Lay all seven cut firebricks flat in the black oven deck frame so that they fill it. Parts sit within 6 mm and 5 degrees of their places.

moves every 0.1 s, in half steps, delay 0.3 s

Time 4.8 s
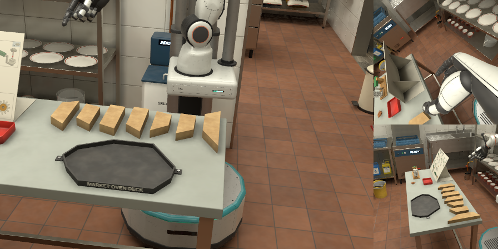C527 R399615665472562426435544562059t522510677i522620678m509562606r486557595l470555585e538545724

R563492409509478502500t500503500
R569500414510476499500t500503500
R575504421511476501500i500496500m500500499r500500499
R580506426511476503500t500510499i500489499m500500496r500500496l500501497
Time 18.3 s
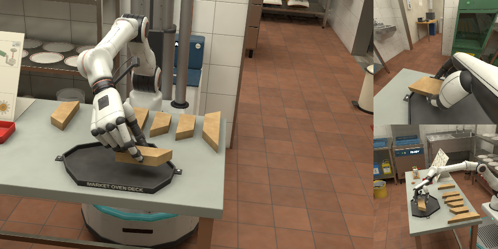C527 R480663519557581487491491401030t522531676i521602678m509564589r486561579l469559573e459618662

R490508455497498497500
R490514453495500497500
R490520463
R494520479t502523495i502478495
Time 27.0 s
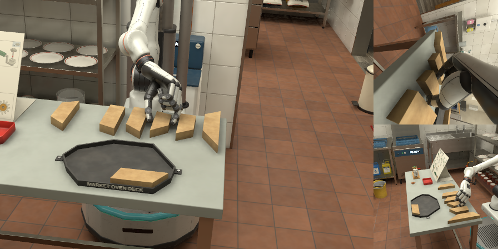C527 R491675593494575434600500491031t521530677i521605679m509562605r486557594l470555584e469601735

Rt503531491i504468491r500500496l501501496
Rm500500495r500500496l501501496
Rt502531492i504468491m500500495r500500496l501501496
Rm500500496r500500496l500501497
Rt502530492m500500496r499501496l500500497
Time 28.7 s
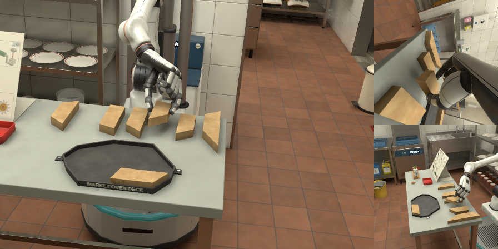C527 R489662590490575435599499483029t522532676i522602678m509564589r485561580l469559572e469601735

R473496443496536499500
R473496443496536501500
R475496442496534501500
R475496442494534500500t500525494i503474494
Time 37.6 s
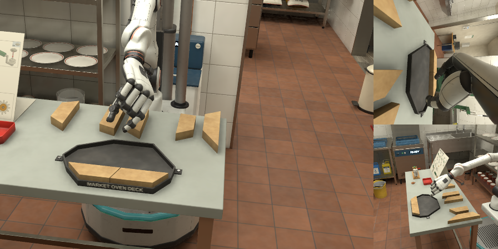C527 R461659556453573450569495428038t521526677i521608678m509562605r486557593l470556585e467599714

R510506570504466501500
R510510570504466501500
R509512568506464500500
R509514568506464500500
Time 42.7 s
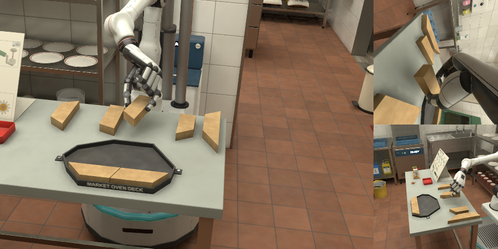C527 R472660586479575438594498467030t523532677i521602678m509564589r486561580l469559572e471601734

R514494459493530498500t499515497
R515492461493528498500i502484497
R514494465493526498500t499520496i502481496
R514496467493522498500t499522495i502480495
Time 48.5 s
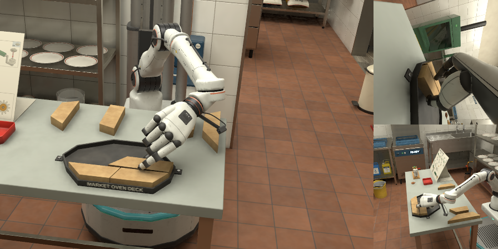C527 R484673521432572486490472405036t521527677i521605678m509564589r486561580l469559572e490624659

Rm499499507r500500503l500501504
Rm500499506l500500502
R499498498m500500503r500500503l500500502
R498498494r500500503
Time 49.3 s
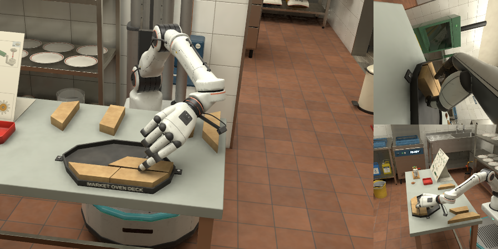C527 R484673520432572486490472405039t522525677i522608678m509562605r486558592l469557583e490625658

R498496494t500503500
R498494499t500504500
R498486501t500505500
R498470501t500506500
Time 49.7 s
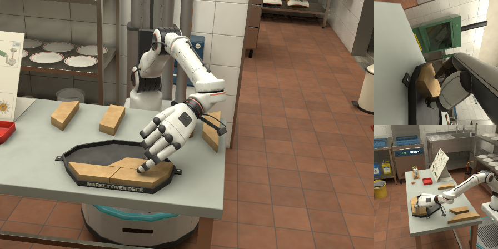C527 R484673518432572487490472404041t521522677i522608678m509562605r486557594l470556584e491627656

R491452506499502496500t500507500
R478440518500508492500
R461442533500514484500t501502500
R448458547500520477500t500498500
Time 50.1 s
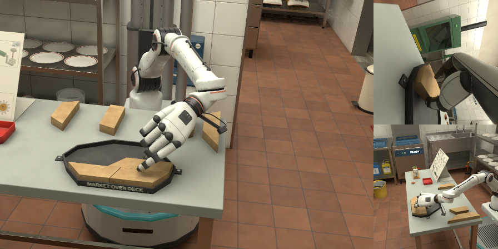C527 R484669518432572487490472404041t521523677i522608678m509562605r486557594l470556584e490626656

R440476555499524473500
R438488557499526471500
R438494557497526472500
R438496557495526474500
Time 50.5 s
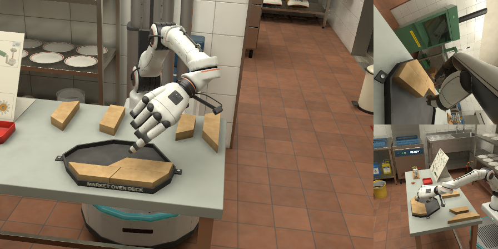C527 R476659526441580494475474407037t521527677i522608678m509562605r486557594l470556584e485620662

R438496557495526474500
R438494557493526475500
R440496557492526475500
R441496559490526476500
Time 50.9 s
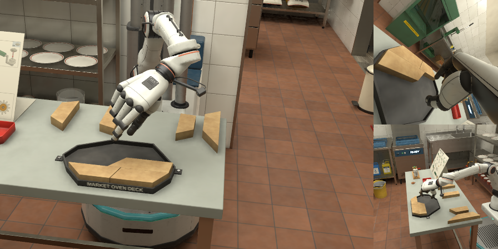C527 R463659538459591500453478415038t521526677i522608678m509562605r486557594l470556584e477612672

R441496559490526478500
R443496558488526478500
R445498558486526479500
R445498558487526481500
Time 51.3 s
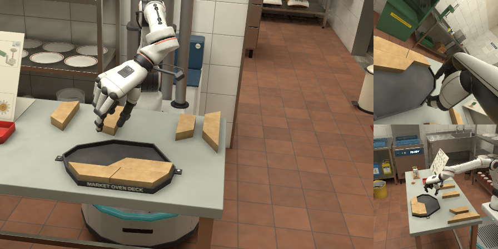C527 R452659551477597498434483427038t521526677i522608678m509562605r486557594l470556584e471605684

R443498558485528483500
R445500560483528484500
R447502559481526484500
R447504557482526486500
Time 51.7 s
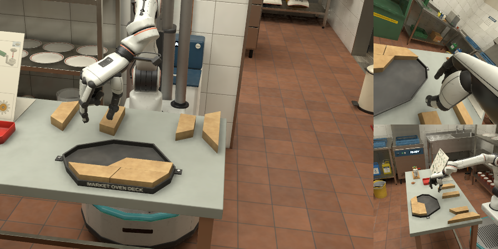C527 R440659563492599490418488444038t521526677i522608678m509562605r486557594l470556584e468601697

R447506559482526486500
R449508559480526487500
R451510558481528489500
R451514558479528491500
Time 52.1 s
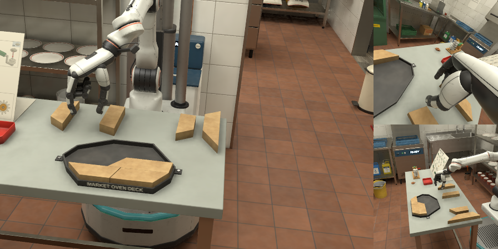C527 R429660575501597476407492463038t521526677i522608678m509562605r486557594l470556584e467599712

R451516558478528493500
R452516556478526493500
R456516553480526493500
R461516549483524496500
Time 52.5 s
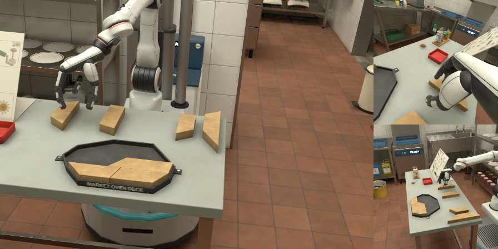C527 R418662587503591459401496484038t521526677i522608678m509562605r486557594l470556584e470600725

R469516539485520498500
R476512529489516499500
R484508519494512500500
hold
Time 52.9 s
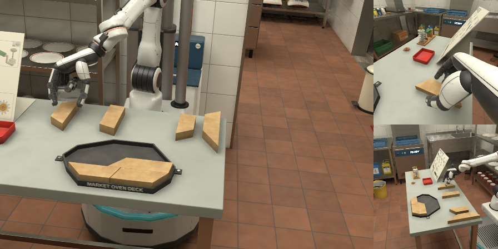C527 R409666597498583445400499502038t521526677i522608678m509562605r486557594l470556584e473601735

hold
hold
hold
hold
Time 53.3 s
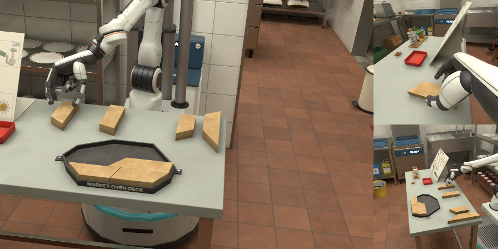C527 R406667600495580441400501509038t521526677i522608678m509562605r486557594l470556584e474602736

hold
R502500499
hold
R500500500
hold
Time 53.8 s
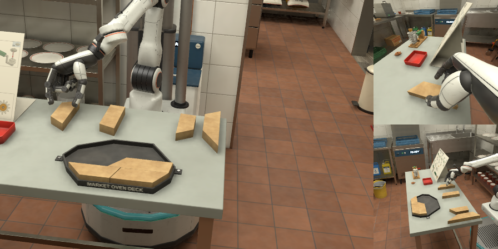C527 R406667600495581441400500509038t521526677i522608678m509562605r486557594l470556584e474602736

R500502500
R500514500
R500526500
R500528500
R500526500
R500520500
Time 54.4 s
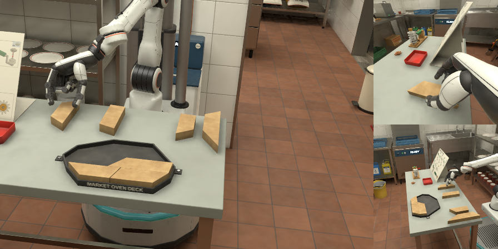C527 R406669600495581441400500509038t521526677i522608678m509562605r486557594l470556584e474601735

R500514500
hold
hold
hold
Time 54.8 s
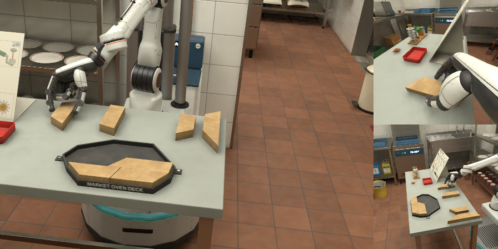C527 R406674600495581441400500509038t521526677i522608678m509562605r486557594l470556584e473601734

Rt500506500i500494500
hold
Rt500506500i500494500
Rt500506499i500494499
R499500502t501518496i501483496m500500497r500500496l500500497
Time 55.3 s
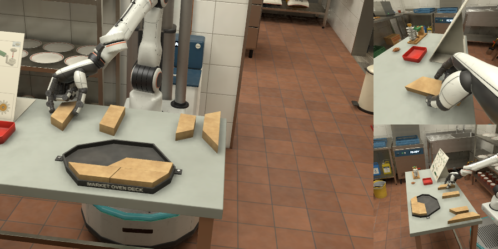C527 R406675600495581441400500509033t521529677i522605678m509562605r486557594l470556584e473601734

Rt502529492i503472492m500500495l501500496
Rt503530492i504472492r500500496l501501496
Rt503530492i504471492m500500496r500500496l501501496
R500498500m500500496r500500496
Rt502531492m500500496r500501496l501501497
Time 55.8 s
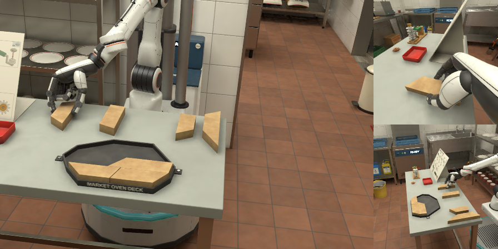C527 R406675600495581441400500509029t521531677i521602678m509562601r486557590l470556581e473601734

Rt502530492m500500496r500501496l500501497
Rm500500496r499501496l500501497
R500490500t502529493i503472493m500500496r499501496l500501497
R500476500m500500496l500501497
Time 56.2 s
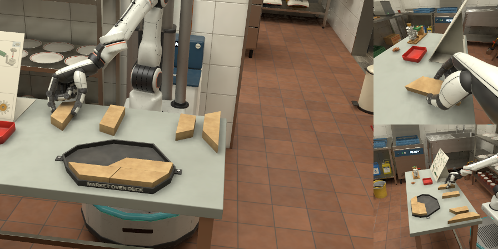C527 R406675600495581441400500509029t521532677i522602678m509562596r486558585l470557577e473601734

R501452498501496502500t503528493i503473493m500501497r500502498l500501498
R503432495501494502500t504526494i504474494m500502498
R510428483501486502500t504525494i504476494r500502499
R520446466499474502500t504523495i503477495r499502499
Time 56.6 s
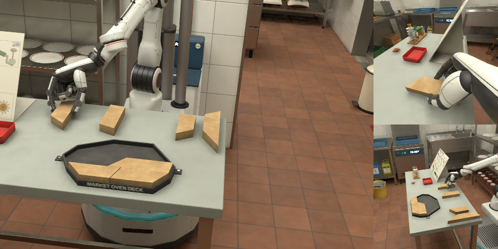C527 R406672600495581441400500509029t520532677i521602678m509562591r486558581l469559573e474601735

R525468454499466502500i502478495
R527484452499464502500
R527492452497464503500
R527494454497464503500t503522495i503479495
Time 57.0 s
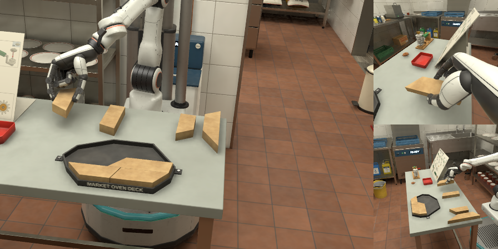C527 R410660594502581441400498494030t520531677i521602678m509564589r486561580l469559572e474601735

R527496454497464503500
R527496452497464503500t503521495
R527496452495464503500t503522495
R527496452495464503500
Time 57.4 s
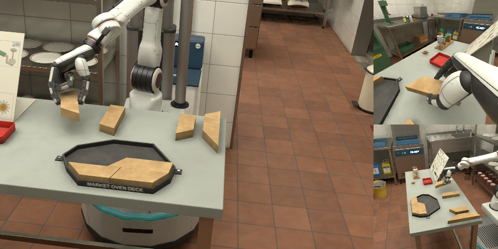C527 R416659583516581444405496468030t521531677i521602678m509564589r485561580l469559572e473600729

R527496452495464503500
R527496452494466502500
R527496452494466502500
R528498449494464502500
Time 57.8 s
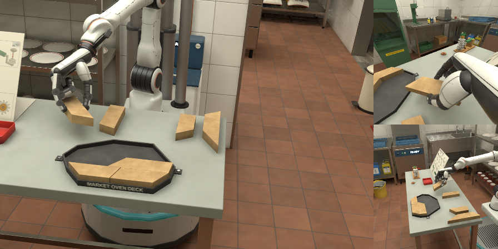C527 R423659572528581449418492443030t521531677i521602678m509564589r485561580l469559572e469599720

R528498449494464500500
R527498452494464500500
R529500451494464500500
R529500451496466499500
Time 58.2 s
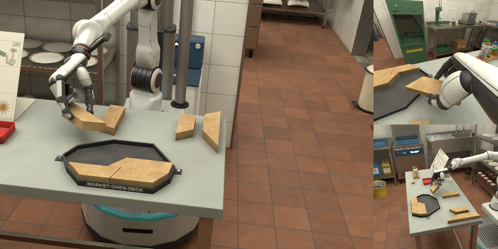C527 R430659561539581457437489423030t521531677i521602678m509564589r485561580l469559572e464600709

R528502449495466497500
R528502449493464498500
R529504453493466498500
R528504458495470497500
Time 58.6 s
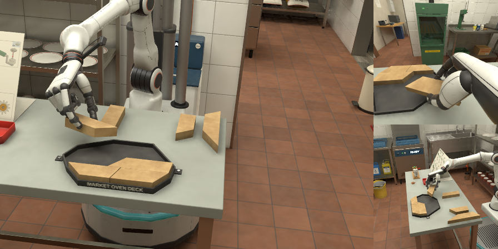C527 R436659550548581467460487409030t521531677i521602678m509564589r485561580l469559572e457603694

R522502465495476497500
R516500473495482497500
R511498485497488497500
R505498495
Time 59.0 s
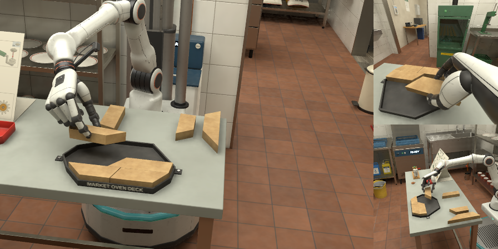C527 R442661541555581478484484403030t521531677i521602678m509564589r485561580l469559572e451609680

hold
hold
hold
hold
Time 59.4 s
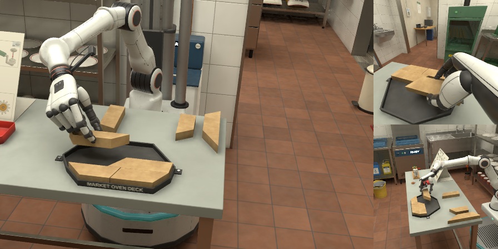C527 R444662537557580481491483402030t521531677i521602678m509564589r485561580l469559572e449611676

hold
R501494504
hold
hold
hold
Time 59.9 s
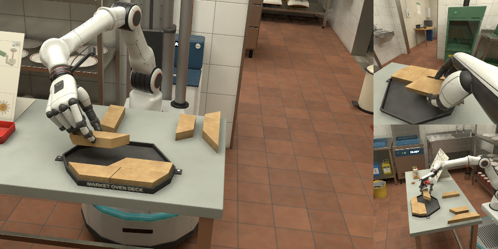C527 R444662538558579480491483402030t521531677i521602678m509564589r485561580l469559572e449611676

R502498483494500502500
R503502462490500503500
R501510454490500501500
R500516459490500501500
R499520471492500500500
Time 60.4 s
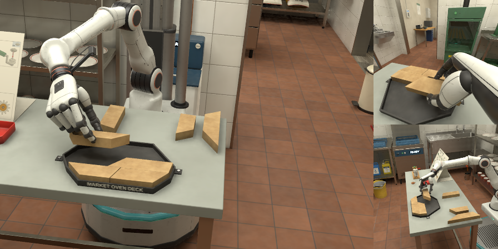C527 R445662535557579478491480402030t521531677i521602678m509564589r485561580l469559572e449612674

R500522485
R498522494
R499518496
R499514498
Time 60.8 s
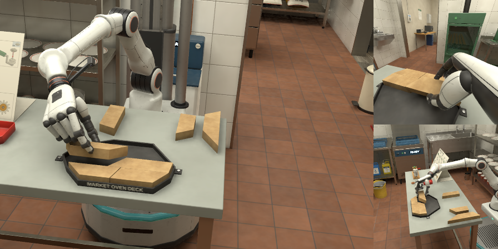C527 R444666526557579475492475404030t521531677i521602678m509564589r485561580l469559572e447616668

R499508498498502501500
R498506501
R499504502
R501502502
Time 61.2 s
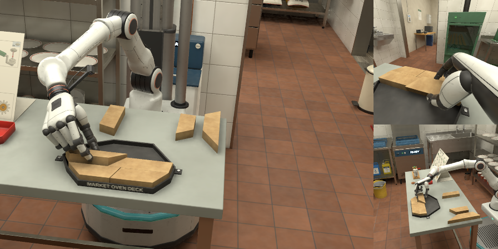C527 R444671525557578474492474404030t521531677i521602678m509564589r485561580l469559572e447617667

Rt503523495i503477495
hold
Rt503524495
R502502501t502518496i502483496
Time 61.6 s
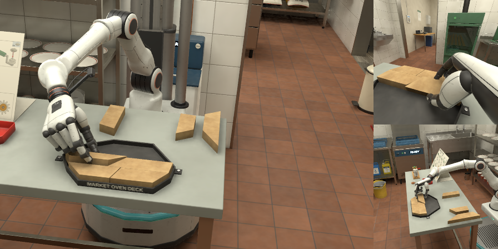C527 R444672525556578473491473404030t521531677i522602678m509564589r485561580l469559572e447617667

Rt500506499i500494499
Rt500499500i500501500
R501502502
Rt501499500i500502500
Rt501498500i500502500
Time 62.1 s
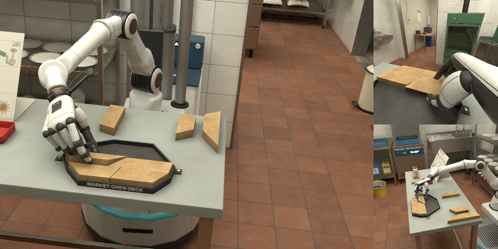C527 R444672525556578472491473404032t520530677i522602678m509564589r485561580l469559572e447617667

Rt500495500i499505500m500499502r500499502l500499502
Rt500496500i499506500m500499508r500500505
Ri499506500m500499508r500498505l501497507
Rm500500509r501495506l501499504
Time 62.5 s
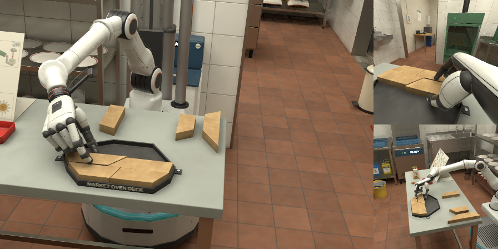C527 R444672525556578473491473404035t521528677i522604678m509564589r485561580l469559572e447617667

Rt501500500m500499507r500497506l502497505
Rm500499506r500498505l501498504
Rm500499504l501498504
R501498496r500500503l500500502
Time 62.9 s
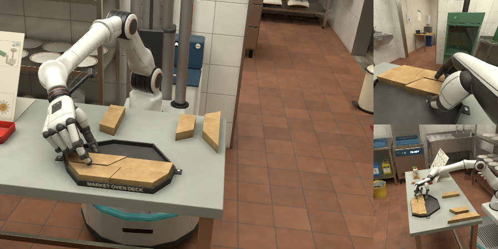C527 R444672525556578473491473404040t521525677i521610678m509563600r486557587l469557578e447617667

R500498492i500500501l500501502
R499496490i500499501r500501502
R499496488
R499496490i500499500l501500501
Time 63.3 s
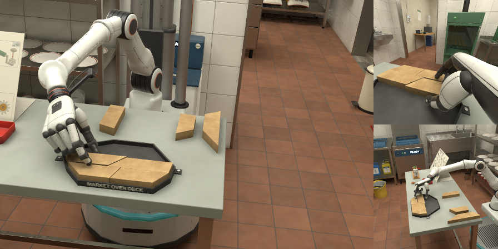C527 R444672524556578473491473404040t522525677i521611678m509562605r486556592l470554583e446618666

R498496492500500500500i500498500
R499496496t499503500
R499494498i500498499
R500480500t499505499
